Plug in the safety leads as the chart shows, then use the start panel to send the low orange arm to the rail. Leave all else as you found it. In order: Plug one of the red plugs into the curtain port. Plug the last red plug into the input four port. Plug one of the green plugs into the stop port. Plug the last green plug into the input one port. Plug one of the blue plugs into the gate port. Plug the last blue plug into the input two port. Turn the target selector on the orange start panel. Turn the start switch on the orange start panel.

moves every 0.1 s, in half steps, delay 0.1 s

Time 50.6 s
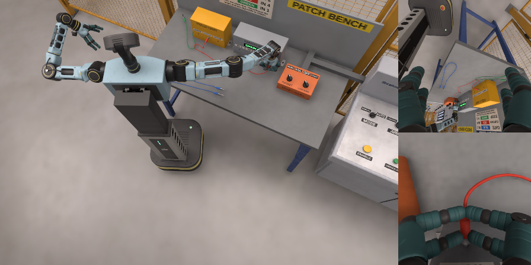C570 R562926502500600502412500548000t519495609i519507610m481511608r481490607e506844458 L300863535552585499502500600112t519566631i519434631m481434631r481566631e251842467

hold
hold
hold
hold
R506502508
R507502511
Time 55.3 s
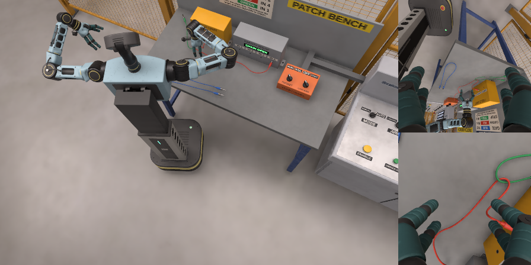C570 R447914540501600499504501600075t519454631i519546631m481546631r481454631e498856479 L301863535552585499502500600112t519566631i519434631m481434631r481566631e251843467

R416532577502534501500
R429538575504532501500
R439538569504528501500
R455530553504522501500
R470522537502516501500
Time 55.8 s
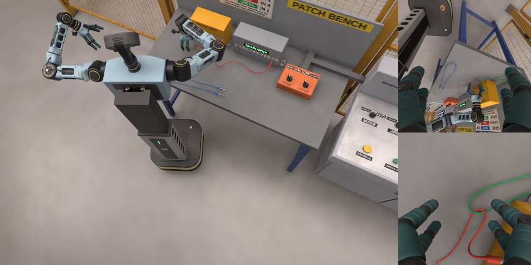C570 R429921556500600499527501596075t519454631i519546631m481546631r481454631e482865498 L300863535552585499502500600112t519566631i519434631m481434631r481566631e251843467

R486512519
hold
hold
hold
hold
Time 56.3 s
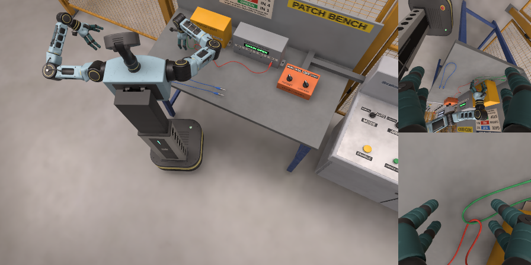C570 R426923560500600500532500595075t519454631i519546631m481546631r481454631e476867502 L300863535552585499502500600112t519566631i519434631m481434631r481566631e251843467

hold
hold
R505500497
hold
hold
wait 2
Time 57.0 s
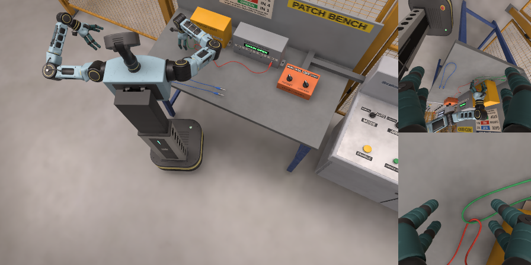C570 R427923560500600500532500595075t519454631i519546631m481546631r481454631e477867501 L300863535552585499502500600112t519566631i519434631m481434631r481566631e251843467

R503506497t500507492i500488487m500488487r500513486
R504514495502496501500t500514484i500485483m500485483r500516483
R507526492500492500500t500515483i500485483m500485483r500515483
R507536490500490500500t500511487i500490488m500490488r500510488
R508542488500488500500t500509491i500491492m500491492r500508492
R505542489502490501500t500508495i500492495m500492495r500508495
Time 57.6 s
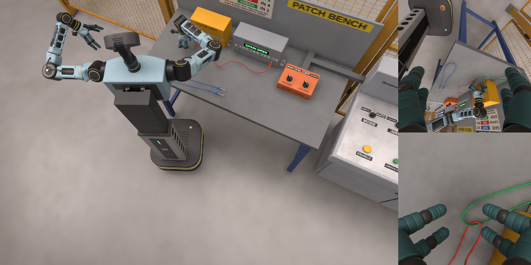C570 R427927559500600500529500596042t519471614i519529614m481529614r481472613e477868500 L300863535552585499502500600112t519566631i519434631m481434631r481566631e251843467

R505540491502492501500t500502499i500497499m500497499r500503499
R504536493500494500500t500503500i500499499m500499499r500502500
R502534494t500503499i500496498m500496498r500504498
R501532496t500506496i500491495m500491495r500509495
R501526498t500502498i500496498m500496498r500503498
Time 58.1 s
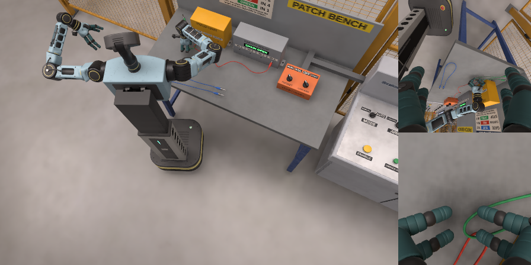C570 R428936558500600500523500597028t519478609i519522609m481522609r481478609e476871499 L300863535552585499502500600112t519566631i519434631m481434631r481566631e251843467

R502518499t500499501i500501501m500501501r500499501
hold
hold
hold
Rt500505500i500496500m500495500r500504500
Rm500495500
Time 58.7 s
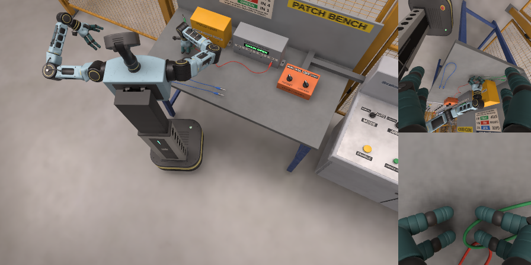C570 R428940558500600500523500597024t519479609i519520609m481520609r481480609e476872499 L300863535552585499502500600112t519566631i519434631m481434631r481566631e251843467

Rt500505500i500495500r500505500
Rt500505500i500495500m500495500r500504500
Rt500505500i500495500m500495500r500504500
Rt500505500i500495500r500504500
Rt500505500i500495500m500495500r500504500
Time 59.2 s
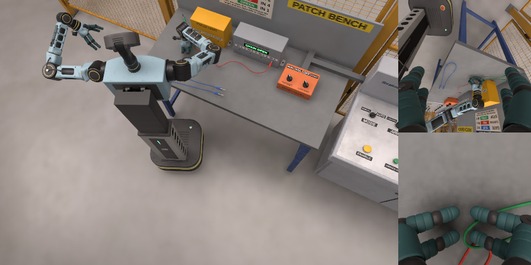C570 R428940558500600500523500597010t519487609i519514609m481513609r481486608e476872499 L300863535552585499502500600112t519566631i519434631m481434631r481566631e251843467

Rt500505500i500495500m500495500r500504500
Rt500505500i500495500m500495500r500504500
Rt500505500i500495500m500495500r500504500
Rt500505500i500495500m500495500r500505500
Rt500505500i500495500m500495500r500499500
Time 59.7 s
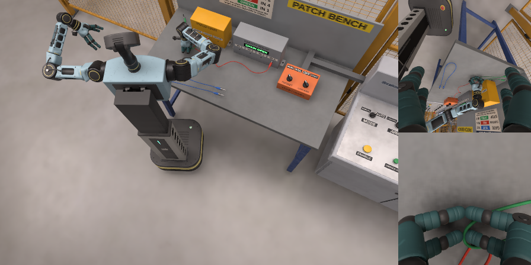C570 R428940558500600500523500597000t519494609i519507609m481508610r481490609e476872499 L300863535552585499502500600112t519566631i519434631m481434631r481566631e251843467

Rt500505499i500494499m500499499r500500499
Ri500493498
Rt500503497i500496497m500497497r500504498
Rt500506494i500492493m500492494r500508495
Rt500509492i500488489m500488491r500512492
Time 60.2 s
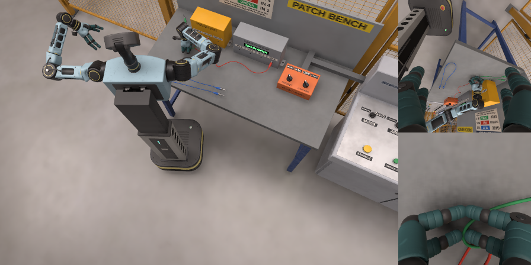C570 R428940558500600500523500597000t519496612i519507612m481507610r481490610e476872499 L300863535552585499502500600112t519566631i519434631m481434631r481566631e251843467

Rt500510491i500486487m500486489r500513490
Rt500509492i500486488
hold
Ri500487489
hold
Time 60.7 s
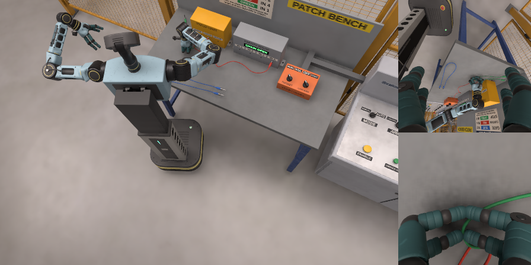C570 R428940558500600500523500597000t519497610i519506610m481506610r481491609e476872499 L300863535552585499502500600112t519566631i519434631m481434631r481566631e251843467

hold
R501494496
R500488494
R496476486
R492464477e516484496
R486448462
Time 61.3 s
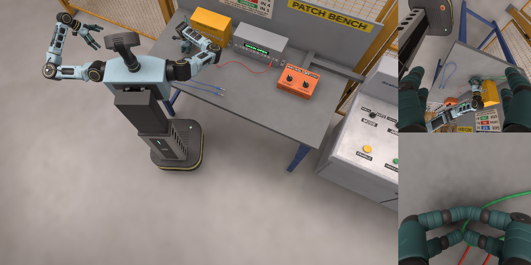C570 R428937557500600500523500597000t519497610i519506610m481506610r481491609e476872498 L300863535552585499502500600112t519566631i519434631m481434631r481566631e251843467

R482434450
R477426439
R474422429
R473420425
R473418425
